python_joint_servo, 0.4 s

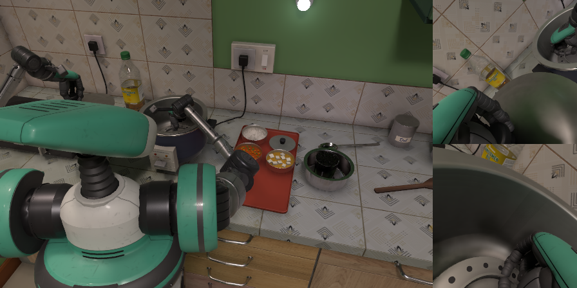R joints 65 23 -51 77 42 -67 28, 659 -70 70, 4 11 -99, 97 23 7, 0, tips 18 38 106, 19 52 108, 7 45 63, -10 43 56, -22 42 51. L joints 83 52 -41 102 75 -95 15, 525 229 301, 2 3 -100, -91 41 -1, 15, tips 14 -29 124, 21 -58 125, 5 -60 125, -13 -56 122, -27 -57 110. Torso joints 264. Base. Camera -441 -245 879, 78 0 -63, -2 -100 -2
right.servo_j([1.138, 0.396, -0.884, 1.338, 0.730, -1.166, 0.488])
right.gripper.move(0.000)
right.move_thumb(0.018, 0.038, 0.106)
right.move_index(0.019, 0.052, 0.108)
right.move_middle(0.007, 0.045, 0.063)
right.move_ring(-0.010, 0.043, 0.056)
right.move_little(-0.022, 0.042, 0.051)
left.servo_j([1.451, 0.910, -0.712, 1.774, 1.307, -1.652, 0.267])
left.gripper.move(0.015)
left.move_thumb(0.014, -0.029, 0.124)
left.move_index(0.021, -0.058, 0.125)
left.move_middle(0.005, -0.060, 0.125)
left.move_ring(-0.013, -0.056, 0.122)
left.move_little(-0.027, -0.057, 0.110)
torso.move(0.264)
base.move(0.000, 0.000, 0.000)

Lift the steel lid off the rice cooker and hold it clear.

right.servo_j([1.139, 0.397, -0.884, 1.339, 0.731, -1.166, 0.488])
right.gripper.move(0.003)
right.move_thumb(0.018, 0.032, 0.107)
right.move_index(0.018, 0.057, 0.108)
right.move_middle(0.007, 0.045, 0.064)
right.move_ring(-0.010, 0.044, 0.055)
right.move_little(-0.021, 0.041, 0.052)
left.servo_j([1.452, 0.909, -0.712, 1.773, 1.308, -1.654, 0.267])
left.gripper.move(0.000)
left.move_thumb(0.010, -0.042, 0.120)
left.move_index(0.021, -0.056, 0.124)
left.move_middle(0.005, -0.049, 0.120)
left.move_ring(-0.012, -0.050, 0.119)
left.move_little(-0.027, -0.058, 0.110)
